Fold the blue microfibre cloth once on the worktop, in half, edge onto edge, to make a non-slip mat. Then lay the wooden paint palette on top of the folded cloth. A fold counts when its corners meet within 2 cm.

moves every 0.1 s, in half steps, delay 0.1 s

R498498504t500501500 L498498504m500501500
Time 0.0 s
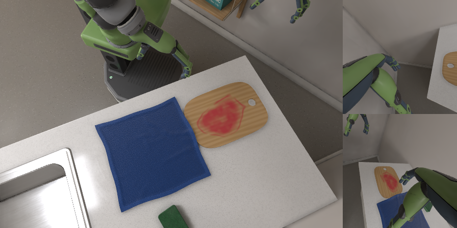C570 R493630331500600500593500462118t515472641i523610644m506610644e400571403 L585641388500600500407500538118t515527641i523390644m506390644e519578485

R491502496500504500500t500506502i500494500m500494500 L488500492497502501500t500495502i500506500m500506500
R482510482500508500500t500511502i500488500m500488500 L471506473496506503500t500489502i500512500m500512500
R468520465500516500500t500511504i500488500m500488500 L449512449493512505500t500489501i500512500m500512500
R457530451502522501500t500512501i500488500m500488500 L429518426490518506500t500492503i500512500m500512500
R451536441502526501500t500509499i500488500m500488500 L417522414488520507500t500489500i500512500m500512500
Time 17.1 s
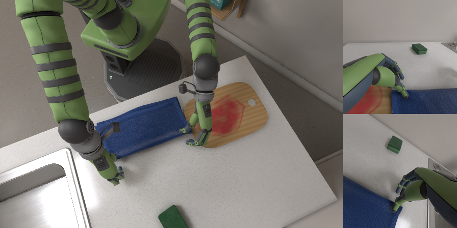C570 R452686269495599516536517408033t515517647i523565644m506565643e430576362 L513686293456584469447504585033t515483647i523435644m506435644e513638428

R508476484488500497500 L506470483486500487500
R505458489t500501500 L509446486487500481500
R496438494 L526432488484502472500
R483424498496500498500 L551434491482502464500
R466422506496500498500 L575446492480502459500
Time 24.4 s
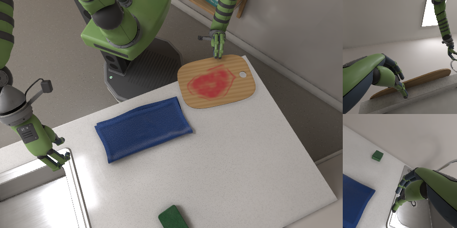C570 R423651276500600500536500407032t515518647i523565644m506565643e415568390 L547694377491501400500600501032t515482647i523435644m506435644e562634468

hold
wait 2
Lt500495500i500505500m500505500
hold
Lt500501500i500505500m500505500
Lt500503500i500505500m500505500
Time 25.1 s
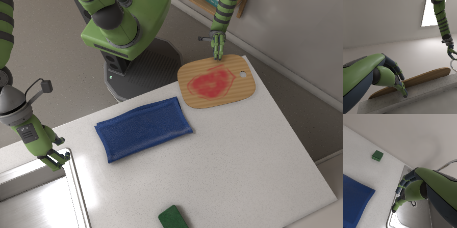C570 R423651276500600500536500407032t515518647i523565644m506565643e415568390 L547694377491501400500600501024t515479647i523440644m506439644e562634468

Li500505500m500505500
Li500505500m500505500
Li500505500m500505500
Li500505500m500505500
Li500505500m500505500
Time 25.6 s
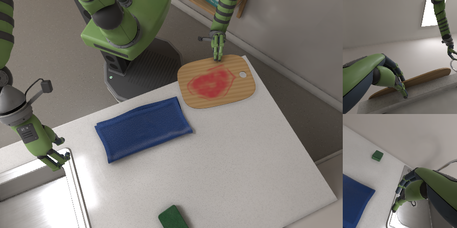C570 R423651276500600500536500407032t515518647i523565644m506565643e415568390 L547694377491501400500600501020t515482647i523448644m506447644e562634468

Li500505500m500505500
Li500505500m500505500
Lt500495500i499503498m500501499
Lt501483500i498508495m500503497
Lt501472499i497513492m499506495
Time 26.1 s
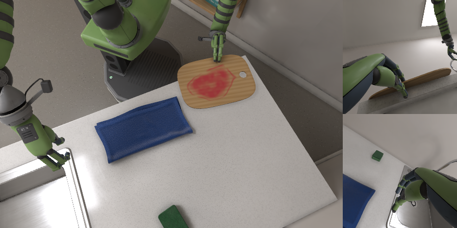C570 R423651276500600500536500407032t515518647i523565644m506565643e415568390 L547694377491501400500600501012t515480647i523452643m506452643e562634468

L499494502t502472499i496515492m499509495
L499486502t502473498i495519491m499512495e506492514
L499466502t502476498e513482533
L499440502i497520491e521468559
L500420500500500500500m500512494e518456564
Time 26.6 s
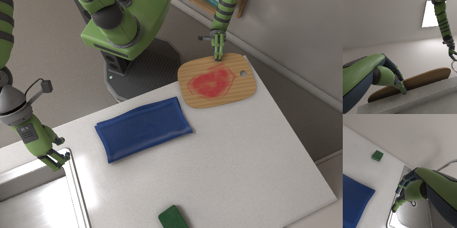C570 R423651276500600500536500407032t515518647i523565644m506565643e415568390 L547689376491499400500600499004t514472648i518453643m505453644e564632472

L502408496497500501500
L504406491493500501500
L507408486490500502500
L509412482487500500500t501478497m500507496
L509418482484500501500
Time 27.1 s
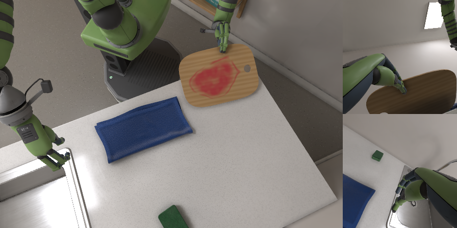C570 R423651276500600500536500407032t515518647i523565644m506565643e415568390 L548671374490494401499600494001t514473647i516456643m506456642e564623479

L508432484487500500500
L506448487488500501500
L503464493491500500500
hold
hold
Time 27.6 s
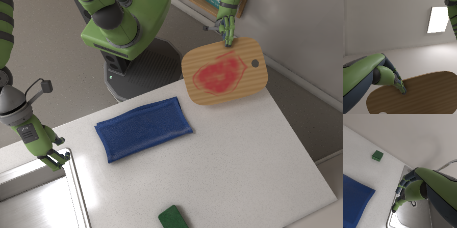C570 R423651276500600500536500407032t515518647i523565644m506565643e415568390 L550661371490487401499599488001t513473646i516456643m505456642e563620480

Lt500477498
hold
hold
L482500491497498501500
L464504478
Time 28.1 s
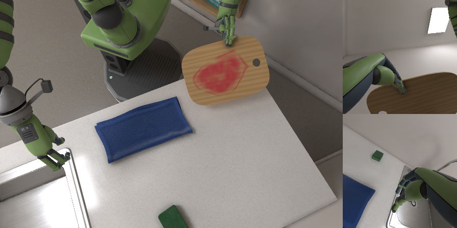C570 R423651276500600500536500407032t515518647i523565644m506565643e415568390 L549660371491487401499599487001t512473646i516456643m505456642e563620480

L435510460495498502500
L414514448495498502500
L400512441495496502500
L394510438496496500500
L392508439496496500500e458526422
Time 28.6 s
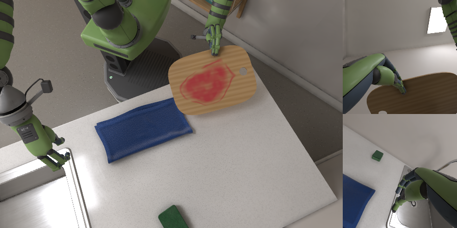C570 R423651276500600500536500407032t515518647i523565644m506565643e415568390 L533663360493484401498599484001t512473646i516456643m505456642e559626468

L391506441
L388504442496496500500t500477498m500508495
L390504443
L388504442
L391504441496498500500
